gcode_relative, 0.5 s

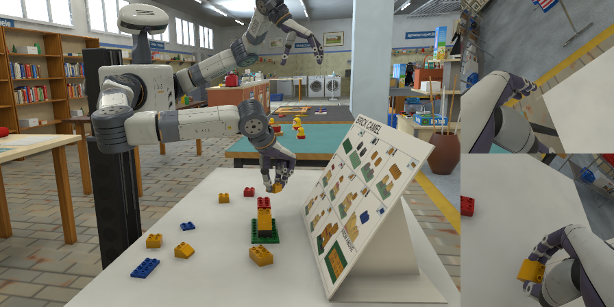R 582 -334 80, 0 0 -100, 49 87 0, 25, tips 15 26 124, 24 67 125, 7 67 125, -10 41 57, -22 41 52. L 629 -11 408, 0 0 -100, -100 0 0, 96, tips 15 12 123, 21 -106 124, 4 -106 125, -13 -107 122, -28 -104 102. Base. Camera 715 -1287 383, -25 94 -22, 97 25 -4

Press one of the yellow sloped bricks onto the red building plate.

T1 G91 G1 X-5.6 Y-37.1 Z24.9 A0.0 B0.1 C-19.5 S10.8
